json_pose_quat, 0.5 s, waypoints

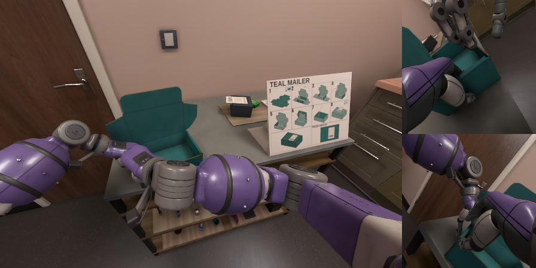R 469 100 953, 39 26 -88, 74 49 47, 40, tips 15 19 124, 21 74 126, 4 74 125, -13 75 122. L 552 123 866, 1 -6 -100, -13 99 -6, 3, tips 16 -43 123, 23 -62 125, 4 -61 124, -12 -60 120. Base. Head -14 40. Camera 172 -21 1312, 74 -19 -64, -25 -97 0
{"right": {"position": [0.469, 0.100, 0.953], "rotation": [0.114, 0.459, 0.855, 0.212], "gripper": 0.040, "thumb": [0.015, 0.019, 0.124], "index": [0.021, 0.074, 0.126], "middle": [0.004, 0.074, 0.125], "ring": [-0.013, 0.075, 0.122]}, "left": {"position": [0.552, 0.123, 0.866], "rotation": [0.001, -0.065, 0.997, -0.032], "gripper": 0.003, "thumb": [0.016, -0.043, 0.123], "index": [0.023, -0.062, 0.125], "middle": [0.004, -0.061, 0.124], "ring": [-0.012, -0.060, 0.120]}, "base": [0.000, 0.000, 0.000], "head": [-0.250, 0.698]}

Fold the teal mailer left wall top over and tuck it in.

{"right": {"position": [0.470, 0.096, 0.923], "rotation": [0.109, 0.433, 0.868, 0.215], "index": [0.021, 0.075, 0.126], "ring": [-0.013, 0.074, 0.122]}, "left": {"position": [0.552, 0.123, 0.865], "rotation": [0.002, -0.064, 0.997, -0.032], "gripper": 0.000, "thumb": [0.016, -0.068, 0.111], "index": [0.021, -0.042, 0.117], "middle": [0.004, -0.054, 0.122], "ring": [-0.012, -0.057, 0.118]}}
